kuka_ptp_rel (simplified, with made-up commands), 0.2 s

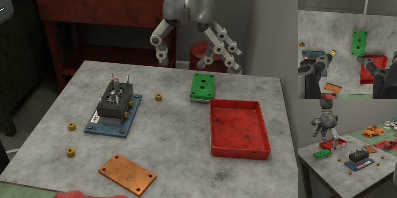R joints -8 41 8 91 -22 56 -2, 645 143 113, 1 0 -100, 99 11 1, 70, tips 0 -56 176, 30 125 157, 0 38 178, -30 120 161. Torso joints 770. Base. Camera 780 -533 512, -26 75 -60, 95 31 -3

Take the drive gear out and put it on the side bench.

PTP_REL {A1 1.03, A2 -2.76, A3 0.15, A4 3.71, A5 0.53, A6 -1.13, A7 -0.35}
GRIP(50.2)
SET_thumb({thumb_x 0.0, thumb_y 6.2, thumb_z 0.0})
SET_middle({middle_x 0.0, middle_y -7.2, middle_z 0.1})
